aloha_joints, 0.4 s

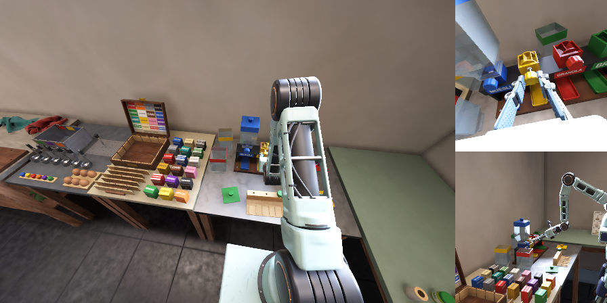R joints -10 54 -7 128 3 -62 6, 605 18 169, 87 0 -50, 0 -100 0, 32. Torso joints 437. Base. Camera -2 147 832, 67 10 -74, 15 -99 0
[-0.174, 0.935, -0.121, 2.242, 0.047, -1.074, 0.112, 0.23, 0.437, 0.000, 0.000, 0.000]

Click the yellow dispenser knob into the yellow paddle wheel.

[-0.171, 0.938, -0.122, 2.210, 0.044, -1.045, 0.111, 0.14, 0.437, 0.000, 0.000, 0.000]
